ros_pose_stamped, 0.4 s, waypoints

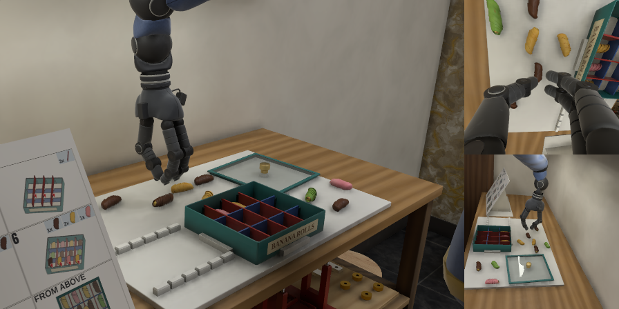R 818 -2 86, -14 -2 -99, -98 -10 14, 13, tips 0 -18 177, 15 17 178, -15 17 178. Base. Camera -30 718 533, 63 -69 -34, -72 -69 5
pose: {position: {x: 0.8184, y: -0.0021, z: 0.0860}, orientation: {x: 0.741, y: -0.668, z: -0.047, w: 0.054}}
gripper: {position: 0.0127}
thumb: {thumb_x: 0.0000, thumb_y: -0.0183, thumb_z: 0.1769}
index: {index_x: 0.0152, index_y: 0.0169, index_z: 0.1783}
middle: {middle_x: -0.0152, middle_y: 0.0169, middle_z: 0.1782}
base: {forward: 0.0000, left: 0.0000, turn_left: 0.000}

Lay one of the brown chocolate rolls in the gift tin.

pose: {position: {x: 0.8184, y: -0.0012, z: 0.0748}, orientation: {x: 0.740, y: -0.669, z: -0.046, w: 0.053}}
gripper: {position: 0.0093}
thumb: {thumb_x: 0.0000, thumb_y: -0.0153, thumb_z: 0.1769}
index: {index_x: 0.0152, index_y: 0.0139, index_z: 0.1783}
middle: {middle_x: -0.0152, middle_y: 0.0139, middle_z: 0.1782}
